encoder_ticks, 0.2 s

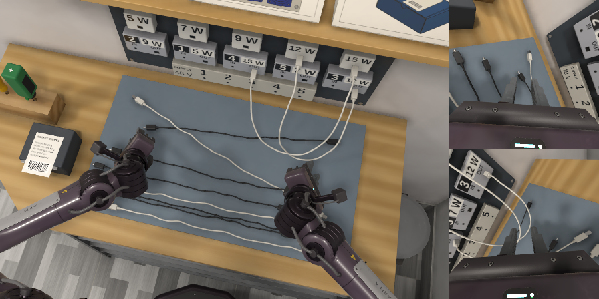R joints 23 54 -51 122 -5 -73 -53, 531 -209 155, 75 -18 -64, -61 -58 -55, 27. L joints 22 54 -51 116 -8 -73 -46, 535 243 125, 70 26 -67, 70 -48 54, 27. Torso joints 779. Base. Camera 149 -68 1202, 35 7 -93, 21 -98 0
2308,2660,1462,3431,1990,1214,1442,27,2297,2659,1472,3373,1959,1212,1529,27,779,0,0,2048

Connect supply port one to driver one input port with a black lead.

2376,2607,1380,3392,1992,1091,1427,27,2279,2617,1519,3344,1907,1117,1505,27,779,0,0,2048
